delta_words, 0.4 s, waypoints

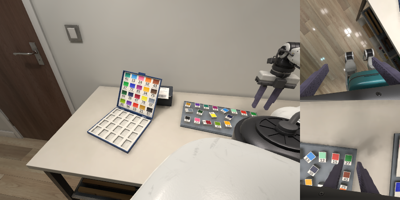R 535 399 520, 0 100 0, 95 0 -32, 40. L -236 160 -45, 0 100 0, 57 0 82, 128. Base. Head -55 35. Camera 478, 0 57 82, 100 0 0

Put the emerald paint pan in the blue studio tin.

R left 7 down 49 ccw 1 close 4 L right 0 E500500
